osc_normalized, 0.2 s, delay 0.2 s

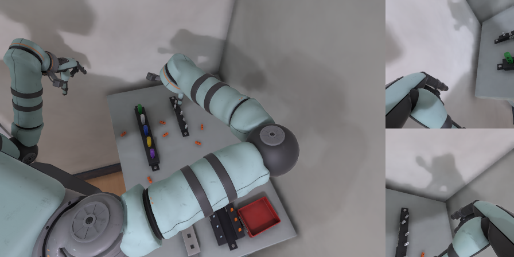R 542 -172 219, 0 0 -100, 100 0 0, 61, tips 13 -10 103, 13 88 104, 5 38 72. L 435 169 184, 0 0 -100, -100 0 0, 60, tips 13 11 103, 13 -89 104, 5 -36 62. Base. Camera 40 -359 865, 51 15 -85, 41 -91 9

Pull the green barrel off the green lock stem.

[-0.007, 0.000, -0.008, 0.023, 0.016, -0.021, -0.36, 0.001, 0.033, 0.006, -0.004, -0.046, 0.007, 0.000, 0.000, 0.000, 0.004, -0.004, 0.001, 0.008, -0.005, -0.021, -0.37, 0.000, -0.036, 0.006, 0.001, 0.039, 0.005, 0.000, 0.000, 0.000, 0.000, 0.000, 0.000]
